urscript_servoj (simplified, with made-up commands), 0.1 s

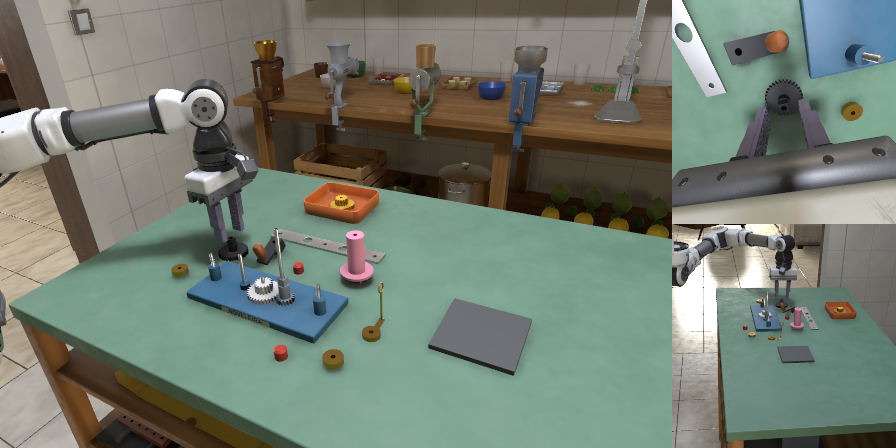R joints -52 100 81 111 77 95 39, 690 -38 52, 0 0 -100, -99 17 0, 35. Torso joints 568. Base. Camera 51 -495 458, 82 33 -47, 34 -94 -6
servoj([-0.9103, 1.7472, 1.4079, 1.9444, 1.3452, 1.6555, 0.6831])
rq_move(173)
set_torso([0.568])
set_base([0.000, 0.000, 0.0000])

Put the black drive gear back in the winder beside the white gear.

servoj([-0.9063, 1.7427, 1.4231, 1.9487, 1.3588, 1.6503, 0.6787])
rq_move(192)
